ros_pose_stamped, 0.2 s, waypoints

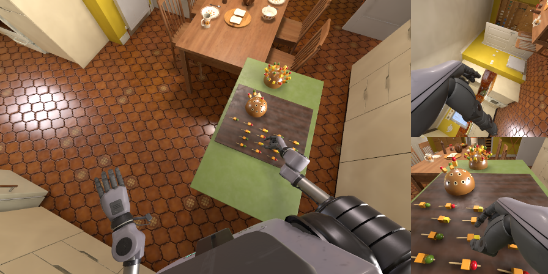R 291 -432 50, 37 44 -82, 57 -80 -17, 15, tips 15 25 124, 22 67 125, 5 43 74, -11 40 66, -27 38 59. L 331 314 261, 68 42 -61, -73 29 -62, 96, tips 15 12 123, 26 -105 124, 5 -106 125, -16 -106 122, -40 -102 103. Base. Camera 209 -19 840, 29 -11 -95, -35 -94 0
right_pose: {position: {x: 0.2909, y: -0.4320, z: 0.0503}, orientation: {x: -0.916, y: -0.265, z: -0.251, w: 0.166}}
right_gripper: {position: 0.0149}
right_thumb: {thumb_x: 0.0152, thumb_y: 0.0254, thumb_z: 0.1238}
right_index: {index_x: 0.0223, index_y: 0.0670, index_z: 0.1254}
right_middle: {middle_x: 0.0050, middle_y: 0.0435, middle_z: 0.0740}
right_ring: {ring_x: -0.0113, ring_y: 0.0404, ring_z: 0.0656}
right_little: {little_x: -0.0271, little_y: 0.0379, little_z: 0.0592}
left_pose: {position: {x: 0.3307, y: 0.3144, z: 0.2605}, orientation: {x: -0.593, y: 0.672, z: -0.076, w: 0.438}}
left_gripper: {position: 0.0960}
left_thumb: {thumb_x: 0.0150, thumb_y: 0.0120, thumb_z: 0.1231}
left_index: {index_x: 0.0259, index_y: -0.1054, index_z: 0.1244}
left_middle: {middle_x: 0.0050, middle_y: -0.1062, middle_z: 0.1253}
left_ring: {ring_x: -0.0161, ring_y: -0.1063, ring_z: 0.1217}
left_little: {little_x: -0.0397, little_y: -0.1020, little_z: 0.1032}
base: {forward: 0.0000, left: 0.0000, turn_left: 0.000}

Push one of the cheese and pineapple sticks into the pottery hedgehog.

right_pose: {position: {x: 0.2944, y: -0.4265, z: 0.0342}, orientation: {x: -0.916, y: -0.265, z: -0.251, w: 0.166}}
right_gripper: {position: 0.0150}
right_thumb: {thumb_x: 0.0152, thumb_y: 0.0252, thumb_z: 0.1238}
right_index: {index_x: 0.0221, index_y: 0.0671, index_z: 0.1254}
right_middle: {middle_x: 0.0050, middle_y: 0.0436, middle_z: 0.0736}
right_ring: {ring_x: -0.0116, ring_y: 0.0408, ring_z: 0.0654}
right_little: {little_x: -0.0274, little_y: 0.0378, little_z: 0.0592}
left_pose: {position: {x: 0.3308, y: 0.3148, z: 0.2606}, orientation: {x: -0.592, y: 0.672, z: -0.076, w: 0.438}}
base: {forward: 0.0002, left: 0.0001, turn_left: 0.000}
